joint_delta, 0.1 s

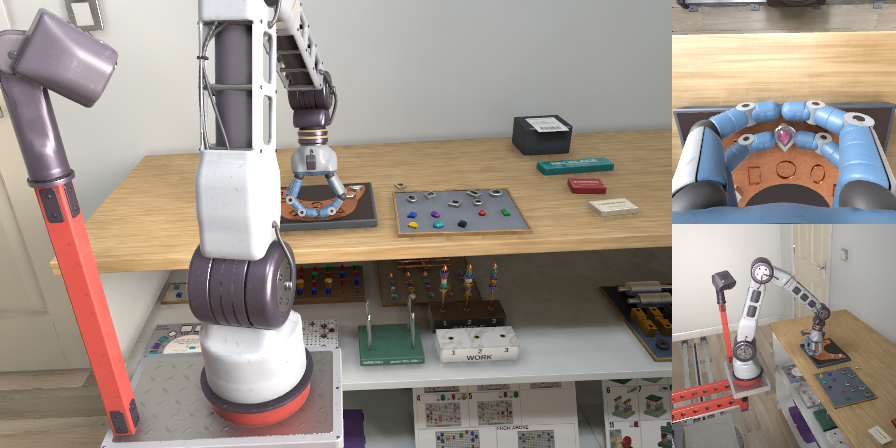R joints 13 11 124 -3 59 -102, 668 -90 24, -23 1 -97, 0 100 1, 0, tips 18 -10 128, 18 6 127, -18 18 130, -18 -17 130. Torso joints 216. Base. Camera -352 -149 518, 89 2 -45, -1 -100 -5

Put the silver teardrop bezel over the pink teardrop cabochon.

R500500494500512500507t500498501i500503502m500492498r500507498 B500500500
